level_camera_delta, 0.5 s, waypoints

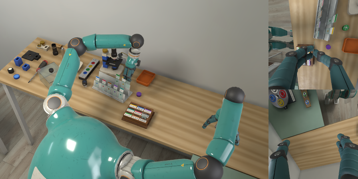R 377 1060 746, 0 100 0, -77 0 63, 126, tips 0 -75 146, 12 74 147, -12 74 147. L -21 1150 1170, -17 98 -11, 46 18 87, 0, tips 0 6 144, 12 -6 146, -12 -6 146. Base. Camera 2140, 1 73 69, 100 -1 0

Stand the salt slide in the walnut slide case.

R500500500 L596514379515494503500t500482489i500514493m500514493 B500500500
